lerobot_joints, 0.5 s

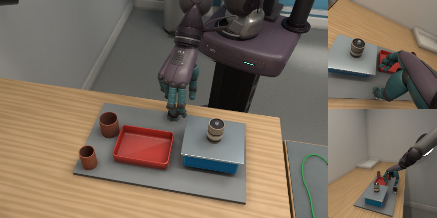R joints 44 6 39 134 61 11 -64, 433 24 96, 0 17 -99, 100 5 1, 49, tips 15 15 124, 24 79 125, 6 79 125, -10 40 66, -22 39 59. Torso joints 594. Camera 900 236 609, -60 -35 -72, -52 85 2
{"j1.pos": 44.4, "j2.pos": 5.9, "j3.pos": 38.9, "j4.pos": 133.6, "j5.pos": 61.3, "j6.pos": 11.3, "j7.pos": -64.0, "grip.pos": 51, "thumb_x.pos": 14.8, "thumb_y.pos": 14.6, "thumb_z.pos": 124.0, "index_x.pos": 23.9, "index_y.pos": 78.8, "index_z.pos": 124.8, "middle_x.pos": 5.9, "middle_y.pos": 78.7, "middle_z.pos": 124.9, "ring_x.pos": -9.9, "ring_y.pos": 40.3, "ring_z.pos": 66.0, "little_x.pos": -21.7, "little_y.pos": 39.3, "little_z.pos": 59.2, "t1.pos": 593.7}

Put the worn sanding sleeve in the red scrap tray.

{"j1.pos": 23.0, "j2.pos": 1.4, "j3.pos": 30.0, "j4.pos": 130.7, "j5.pos": 15.2, "j6.pos": 6.9, "j7.pos": 12.4, "grip.pos": 51, "thumb_x.pos": 14.9, "thumb_y.pos": 14.5, "thumb_z.pos": 124.0, "index_x.pos": 23.9, "index_y.pos": 79.0, "index_z.pos": 124.8, "middle_x.pos": 5.9, "middle_y.pos": 78.8, "middle_z.pos": 124.8, "ring_x.pos": -10.0, "ring_y.pos": 40.1, "ring_z.pos": 65.3, "little_x.pos": -21.5, "little_y.pos": 39.3, "little_z.pos": 59.2, "t1.pos": 593.7}
